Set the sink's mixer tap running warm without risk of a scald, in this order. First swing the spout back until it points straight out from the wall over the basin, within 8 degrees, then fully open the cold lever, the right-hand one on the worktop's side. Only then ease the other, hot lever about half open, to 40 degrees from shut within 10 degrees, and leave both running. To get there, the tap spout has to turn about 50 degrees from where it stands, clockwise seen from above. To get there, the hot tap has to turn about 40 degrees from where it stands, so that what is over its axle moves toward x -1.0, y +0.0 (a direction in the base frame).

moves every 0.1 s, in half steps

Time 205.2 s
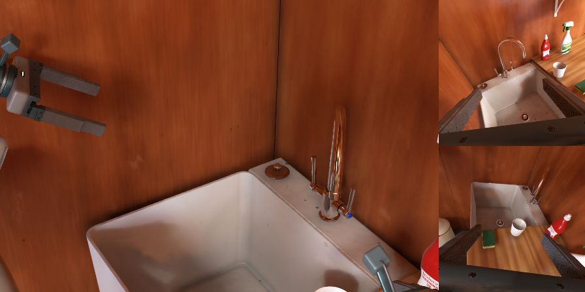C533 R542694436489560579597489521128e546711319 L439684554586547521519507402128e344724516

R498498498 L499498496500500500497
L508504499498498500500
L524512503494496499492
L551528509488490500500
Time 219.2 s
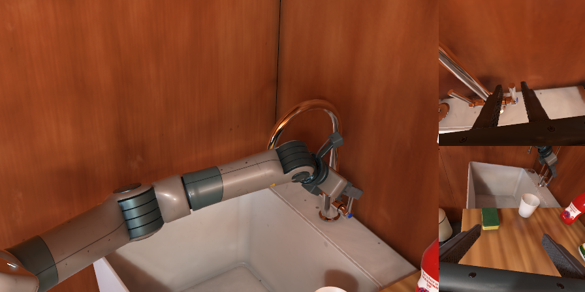C533 R542741436489560579597489521128e546757319 L574760588558565550559510420038e453727529

L532538533
L519524521
L509512511500500498497
hold
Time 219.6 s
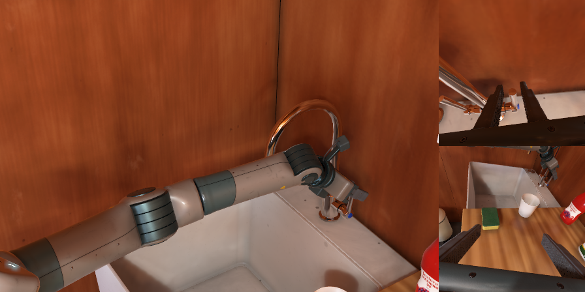C533 R542741436489560579597489521128e546757319 L578764592558564550559510420035e460726524

L498498500500500500495
L498498498500500500500
hold
L496498497
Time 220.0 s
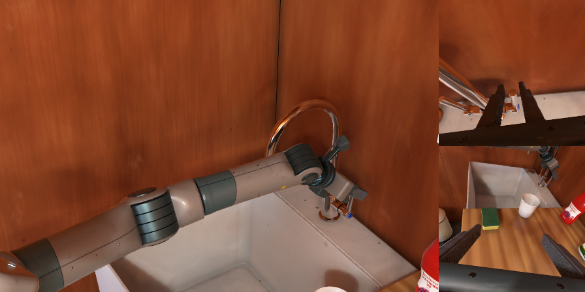C533 R542741436489560579597489521128e546757319 L578764592558564550559510420030e460726524

hold
L494498499500500500470
hold
hold
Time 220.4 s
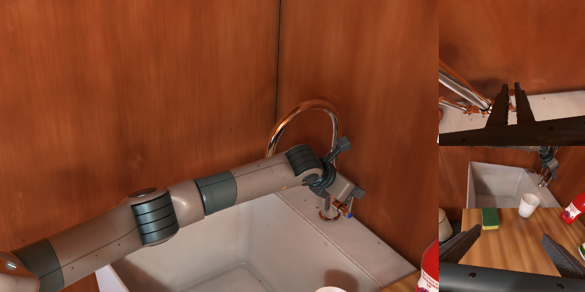C533 R542741435489560579597489521128e546757319 L578764592558564550558511419013e460726524

L496498499
hold
hold
hold
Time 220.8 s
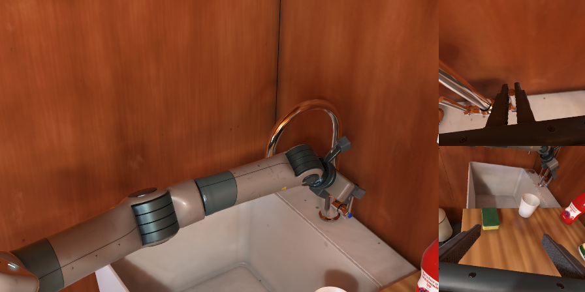C533 R542741436489560579597489521128e546757319 L578764592558564550558511419013e461726524

L481498493498498498500
L466502483
L449508473499500496500
L434518465
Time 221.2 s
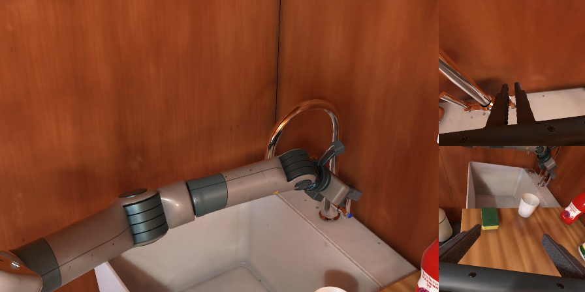C533 R542741436489560579597490521128e546757319 L575764590560562551558510419013e454729528

L430528464498498500500
L434540465498498502500
L440550467499500504500
L446558470499498504500
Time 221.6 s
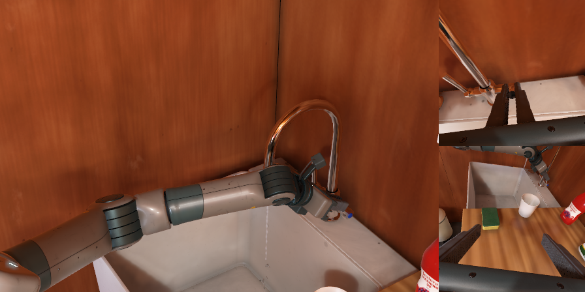C533 R542741436489560579597489521128e546757319 L567769585563559551558509419013e442737534

L451566475
L460568480497498504500
L466570485
L475562489497500506500
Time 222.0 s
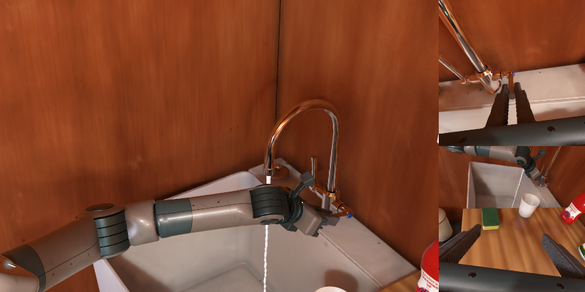C533 R542741435489560579597489521128e546757319 L562777582562558553559510420013e436744535

L481558493
L485554494495500505500
L486546496
L486536496
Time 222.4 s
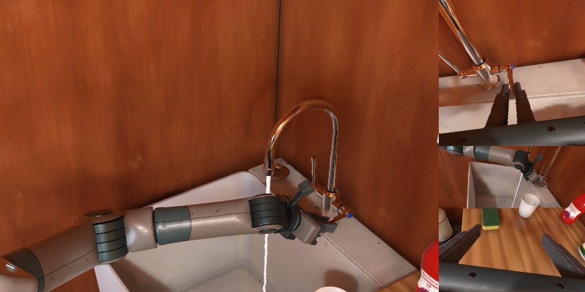C533 R542741435489560579597489521128e546757319 L561781582562557554560509420013e435747534

hold
hold
L498500502500500500500
hold
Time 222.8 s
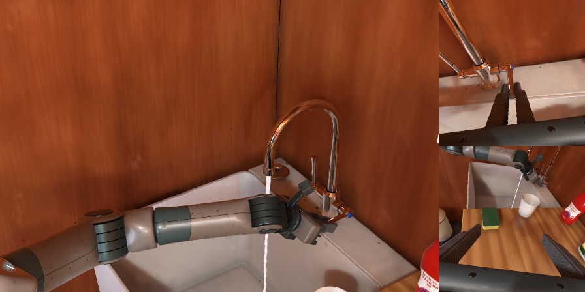C533 R542741435489560579597489521128e546757319 L561781582562557554560509420013e435747534

hold
L498500502
L498498500
hold
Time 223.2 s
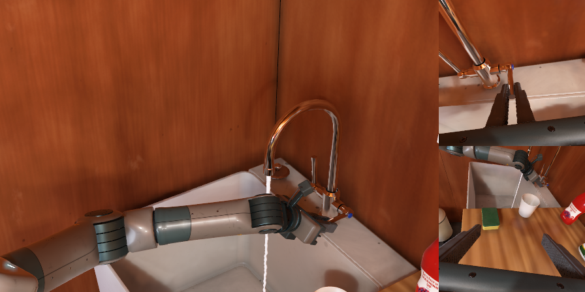C533 R542741436489560579597489521128e546757319 L561781582562557554560509421013e435747534

hold
hold
hold
hold
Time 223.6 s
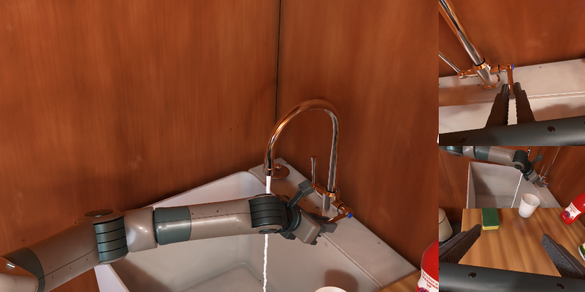C533 R542741436489560579597489521128e546757319 L561781582562557554560509421013e435747534

hold
hold
hold
L498498498500500500519
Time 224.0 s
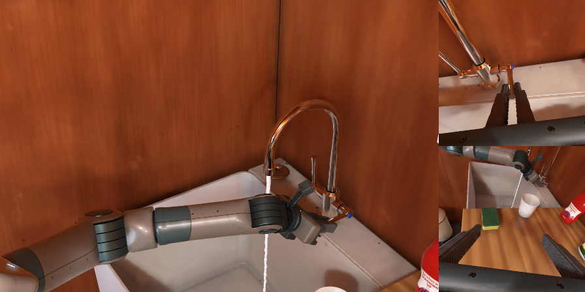C533 R542741436489560579597489521128e546757319 L561781582562557554560509421014e435747534

hold
hold
hold
L491500493497502504504
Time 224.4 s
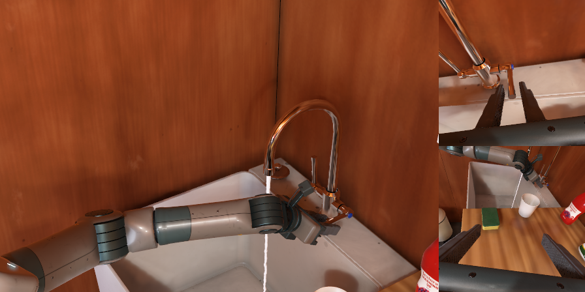C533 R542741436489560579597489521128e546757319 L562781582562557554560509421036e435747534

L476506483495502505500
L458498468495502505503
L438480451496502501500
L419460440496504497500
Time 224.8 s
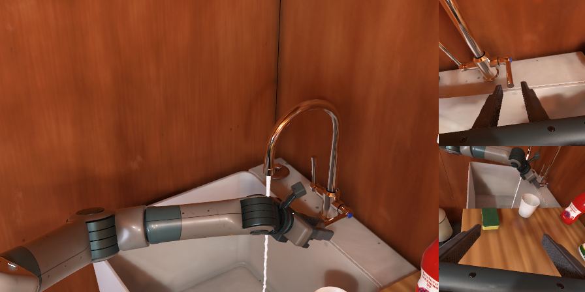C533 R542741436489560579597489521128e546757319 L555780576561560552559509420039e430747536

L404450432497506494500
L392448435495506489504
L383452443494506487500e374490533
L380454465494508485500
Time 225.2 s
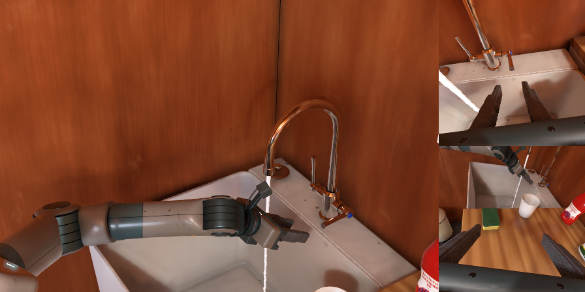C533 R542741436489560579597489521128e546757319 L538773567566557548557504418043e412747541

L381456500496508483500
L388460537498508482503
L399466571500506482500
L412472597503506480500
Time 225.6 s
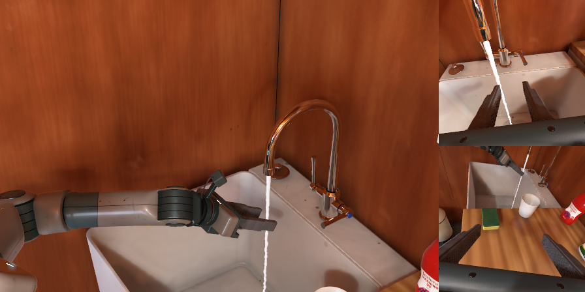C533 R542741436489560579597489521128e546757319 L521767573573550545554498416046e389742545

L426476611503504480500e402456507
L443478619503504480500
L466476627503504480500
L499478625505504480503
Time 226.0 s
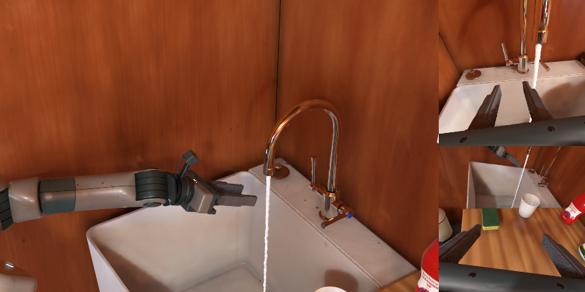C533 R542741436489560579597489521128e546757319 L513764592580542544551493414046e376736546

L536480618504502482500
L570482605504502484500
L599484588504502486500e622504507
L613486574504502488500e639496503
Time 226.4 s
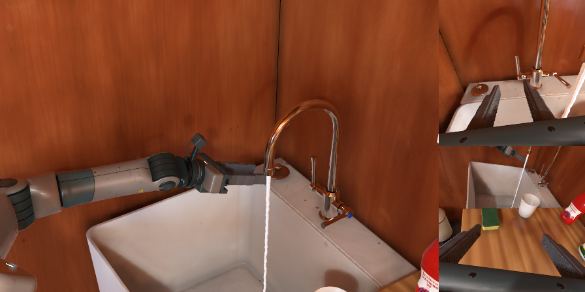C533 R542741436489560579597489521128e546757319 L523762609584534543549490413049e386736547

L618486565503500490500e650486498
L607486555503500492500
L589486543
L561488529503498496500
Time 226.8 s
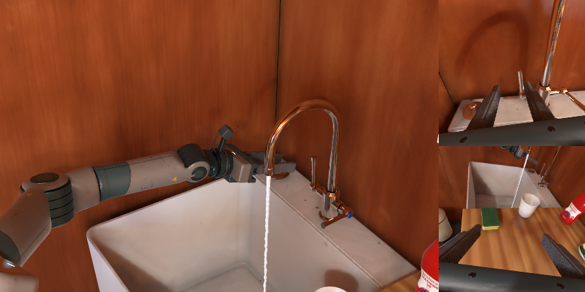C533 R542741436489560579597489521128e546757319 L540761618585530543547489413049e407733547

L534490515
hold
hold
hold
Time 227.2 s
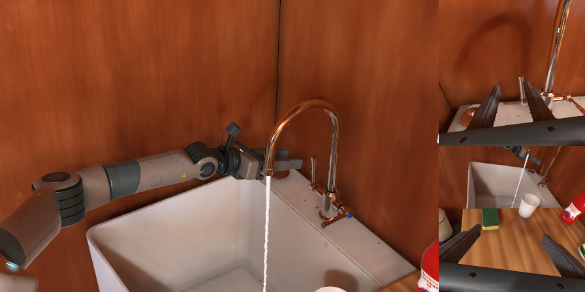C533 R542741436489560579597489521128e546757319 L543760620585529543548489413049e413732546

hold
hold
hold
L499496494
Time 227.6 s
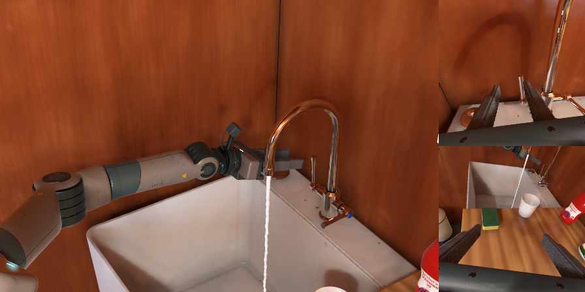C533 R542741436489560579597489521128e546757319 L543760620585529544548489413049e413732546

L497494492
hold
hold
hold
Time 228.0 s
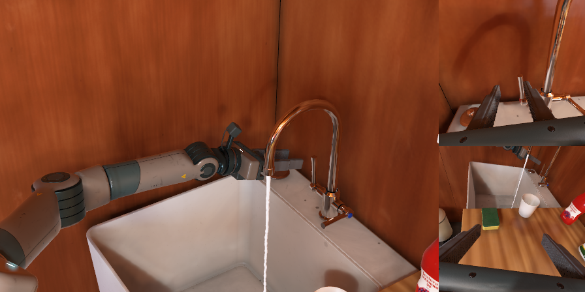C533 R542741436489560579597489521128e546757319 L543760620585529544548489413049e413732546

hold
L516498498500500500496
L536500501500502500491
L562502506
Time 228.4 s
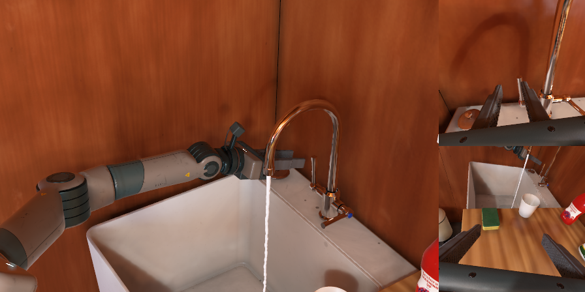C533 R542741436489560579597489521128e546757319 L546760620585529543548489413040e415732545

L575504510502500500496
L577502511
L568504507
L544504502500500500500
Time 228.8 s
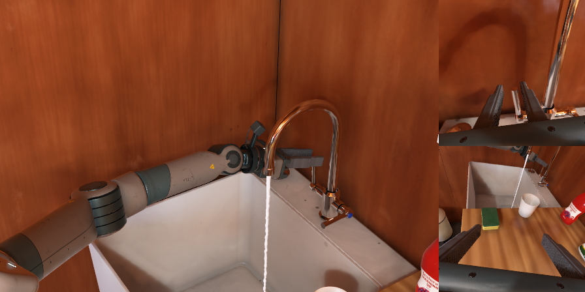C533 R542741436489560579597489521128e546757319 L558761623586529543547489413036e433733539

L521504497
hold
L497498495500498500494
hold
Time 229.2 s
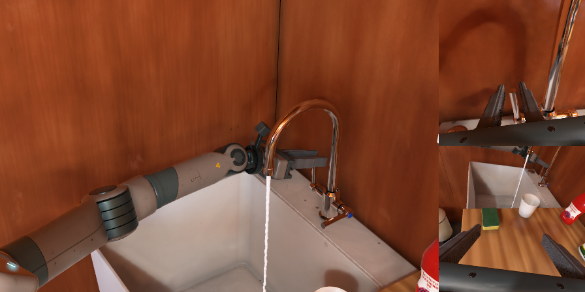C533 R542741436489560579597489521128e546757319 L560762623586529543547489413030e439733536

hold
L497496495500500500500
hold
L497496494
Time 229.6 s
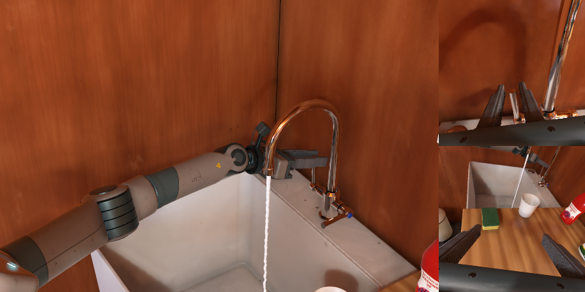C533 R542741436489560579597489521128e546757319 L560762623585529543547489413030e440733536

L497496494500500500470
hold
hold
hold
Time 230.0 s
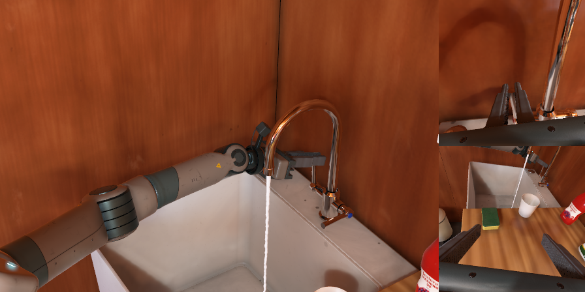C533 R542741436489560579597489521128e546757319 L560762623586529543547489413013e440733536

hold
hold
hold
hold
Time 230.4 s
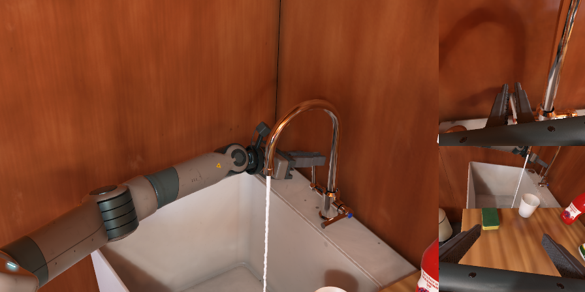C533 R542741436489560579597489521128e546757319 L560762623586529543547489413013e440733536

L495494495
hold
hold
hold
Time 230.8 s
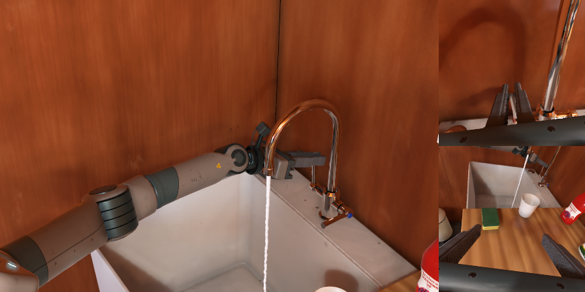C533 R542741436489560579597489521128e546757319 L560762623586529543547489413013e439733536

L483494490503502496500
L472494482505502493500
L459498474508504487500
L452502469508506487500
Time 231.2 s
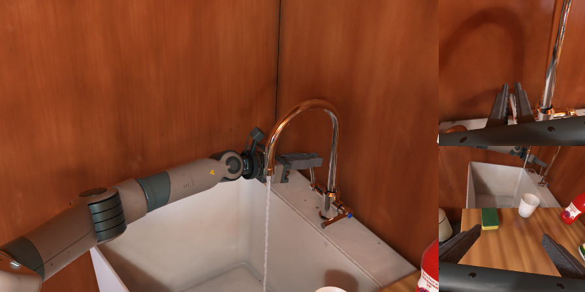C533 R542741436489560579597490521128e546757319 L557762621588523543546489412013e433737538

L450508467506506487500
L452512469504506488500
L455516472502506488500
L459518472502506488500
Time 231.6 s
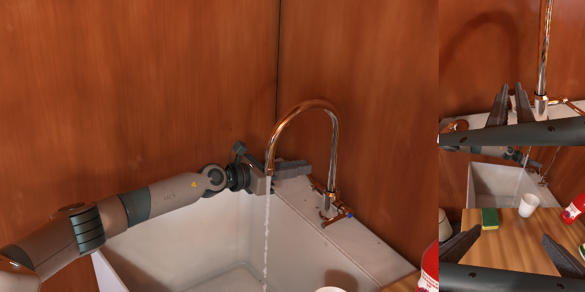C533 R542741436489560579597490521128e546757319 L551764617590514541542491410013e421747539

L472512482
hold
L487502490494504499500
L489500492
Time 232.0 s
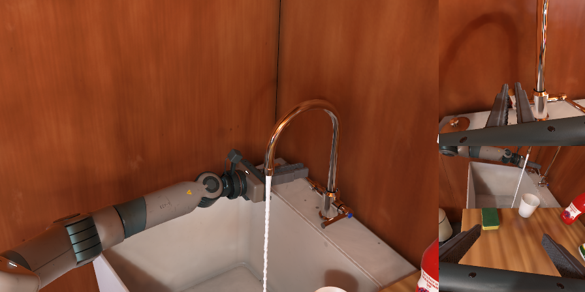C533 R542741436489560579597489521128e546757319 L549765616590510542542492410013e419752537

hold
L489500492
hold
hold
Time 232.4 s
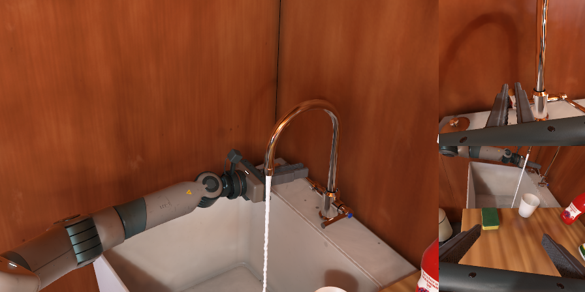C533 R542741436489560579597489521128e546757319 L549765616590510541542492410013e419753537

L497494495500500500500
hold
hold
hold
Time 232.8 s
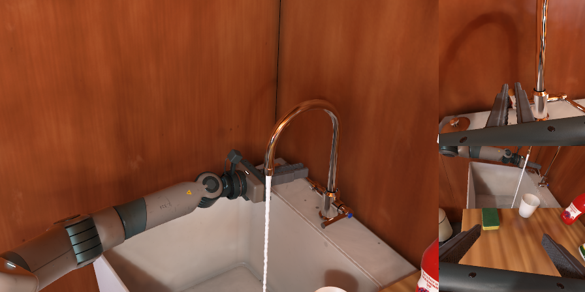C533 R542741436489560579597489521128e546757319 L549765616590510542543492410013e419753537

L499496496500500500500
R498498498
hold
hold
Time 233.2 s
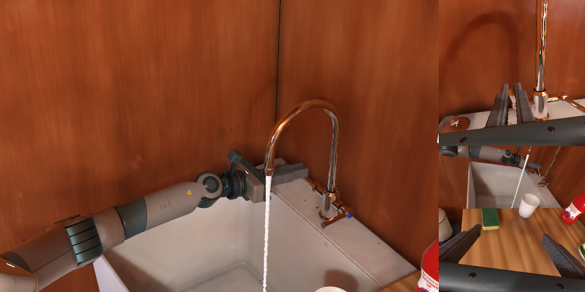C533 R542741436489560579597489521128e546757319 L549765616590510542543492410013e420753537

L499496496500500500519
hold
hold
hold
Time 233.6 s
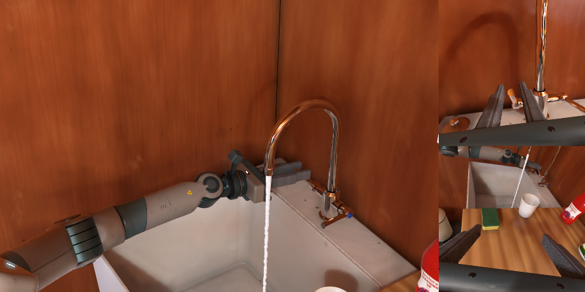C533 R542741436489560579597489521128e546757319 L549765616590510542543492410032e420753537

L495494495498502500508
L477494491494504499500
L453490488494504499514
R498498498 L426484484
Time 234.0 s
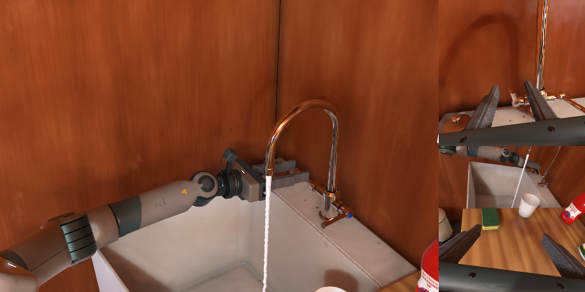C533 R542741436489560579597489521128e546757319 L546765615591511540541490409054e416752538

L404474477498502500530
L389470473
L379468469498500500531
L375470469
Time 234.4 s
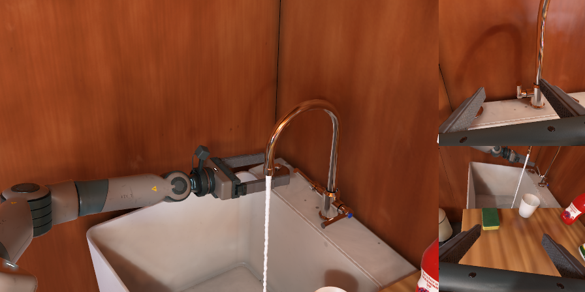C533 R542741436489560579597489521128e546757319 L529761612591511540541489410114e395739546

L381470469498500502515
L401474474
L426476480500502500500
L458484486
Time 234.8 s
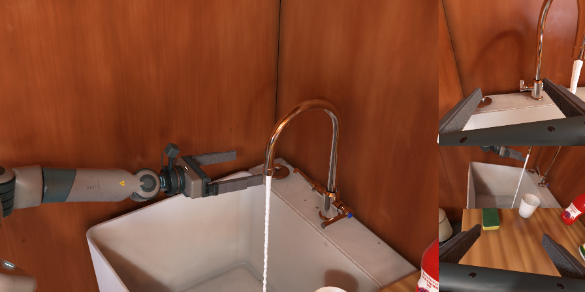C533 R542741436489560579597489521128e546757319 L513757609591512540542489410128e377728548

hold
hold
L499496496
hold
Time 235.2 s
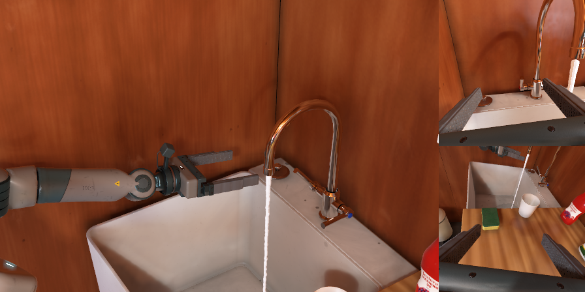C533 R542741436489560579597489521128e546757319 L512757608591511540541489409128e375728547

hold
hold
hold
hold
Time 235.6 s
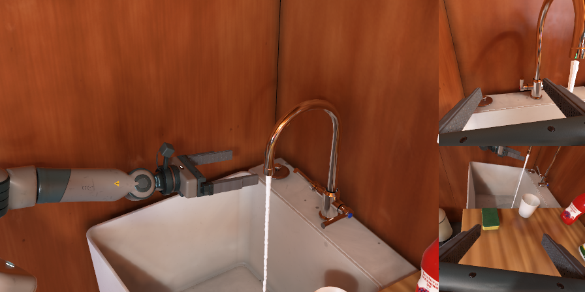C533 R542741436489560579597489521128e546757319 L511757608591511540541489409128e374728547

L503496496
L505498497
hold
hold
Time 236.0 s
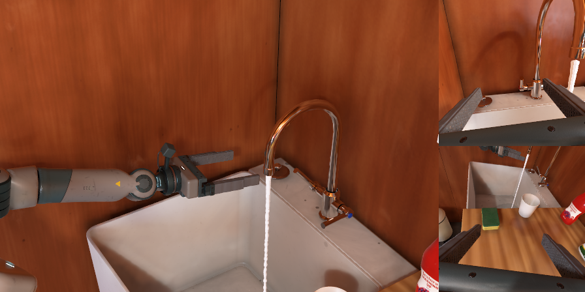C533 R542741436489560579597489521128e546757319 L512757608591511540541489409128e375728547

hold
hold
hold
hold
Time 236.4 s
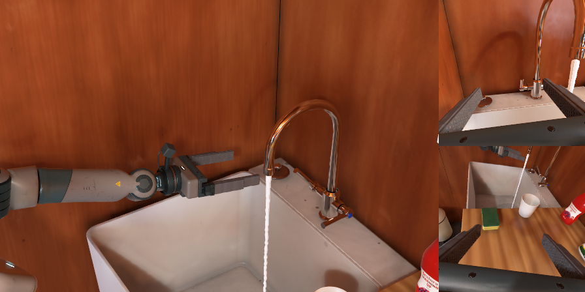C533 R542741436489560579597489521128e546757319 L512757608591511540541489409128e375728547

hold
hold
hold
hold
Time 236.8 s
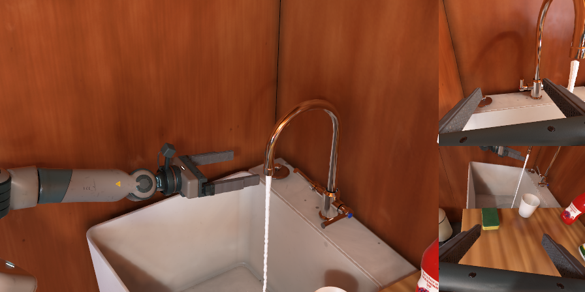C533 R542741436489560579597489521128e546757319 L512757608591511540541489409128e375728547

hold
hold
hold
hold
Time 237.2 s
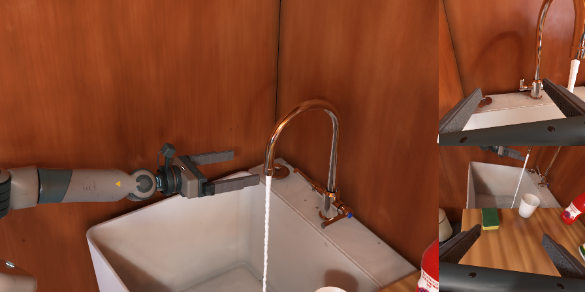C533 R542741436489560579597489521128e546757319 L512757608591511540541489409128e375728547

hold
hold
hold
hold
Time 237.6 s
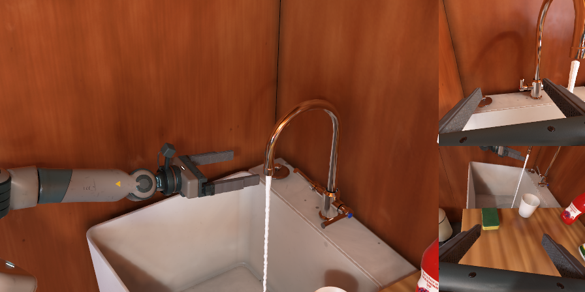C533 R542741436489560579597489521128e546757319 L512757608591511540541489409128e375728547

hold
hold
hold
hold
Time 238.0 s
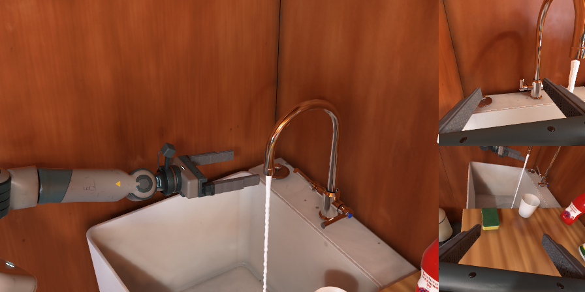C533 R542741436489560579597489521128e546757319 L512757608591511540541489409128e375728547

done
